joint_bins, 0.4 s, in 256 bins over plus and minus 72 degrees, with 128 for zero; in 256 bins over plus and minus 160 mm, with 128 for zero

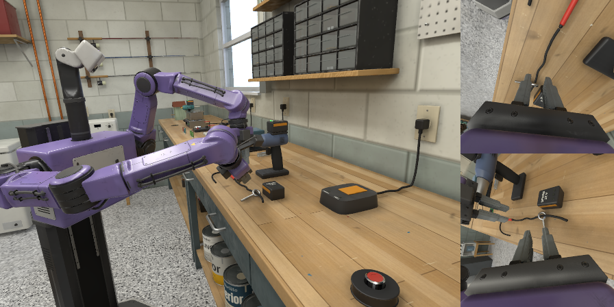R joints 94 5 103 49 100 85 -38, 600 118 108, -8 77 -64, 79 -34 -51, 22. L joints 159 -9 -13 93 44 -78 -26, 533 261 105, 9 -10 -99, 50 86 -4, 26. Torso joints 630. Camera 937 -610 383, -44 86 -25, 89 44 -6

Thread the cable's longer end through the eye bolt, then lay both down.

128 128 128 129 128 128 128 61 128 128 128 128 128 128 128 71 128
